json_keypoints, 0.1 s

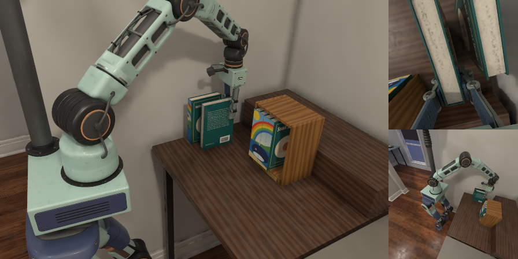R 558 278 135, 0 0 -100, -9 100 0, 25. Base. Camera 5 -720 752, 32 79 -53, 93 -37 2
{"arm": {"points": [558.3, 278.4, 255.2, 560.5, 255.7, 135.2, 556.2, 300.8, 135.1]}, "base": [0.0, 0.0, 0.000]}

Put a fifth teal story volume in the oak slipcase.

{"arm": {"points": [558.3, 278.3, 258.2, 559.3, 268.3, 138.2, 557.4, 288.2, 138.2]}}
